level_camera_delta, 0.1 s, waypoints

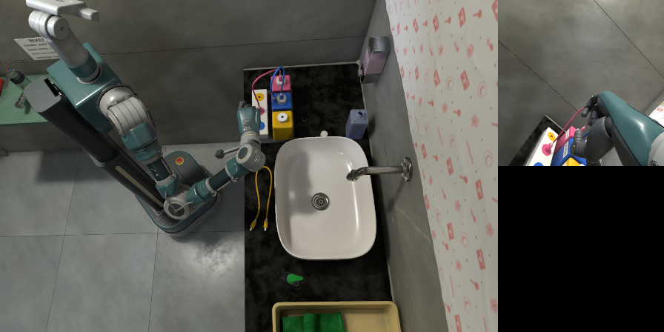R -116 1097 646, 3 76 64, -11 -64 76, 15, tips 17 26 106, 18 68 108, 6 44 74, -10 40 66, -21 39 59. Base. Camera 1348, -9 92 38, 100 10 0

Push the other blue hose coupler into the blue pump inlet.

R523520528503495461501t500500500i499501499m500500500r500500500l501500500 B500499500
